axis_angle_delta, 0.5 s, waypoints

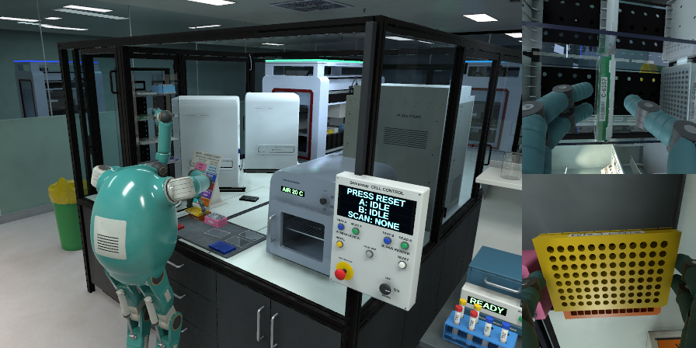R 569 24 66, 4 -1 -100, 33 94 1, 125, tips 0 -72 146, 12 70 147, -12 70 148. L 514 255 648, 63 76 -13, -4 -13 -99, 30, tips 0 24 145, 12 -24 147, -12 -23 147. Base. Camera -1442 -1201 938, 90 35 -26, 37 -93 1

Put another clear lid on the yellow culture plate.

right position: -0.6 -1.7 3.3; rotation: 0.77 0.63 0.08 0.3; gripper: 12.6; thumb: 0.0 -0.8 -0.3; index: 0.0 0.9 -0.3; middle: 0.0 0.8 -0.4
left position: 0.0 0.0 0.0; gripper: 3.1; thumb: 0.0 0.0 0.0; index: 0.0 0.0 0.0; middle: 0.0 -0.1 0.0
base: 0.0 0.0 0.0
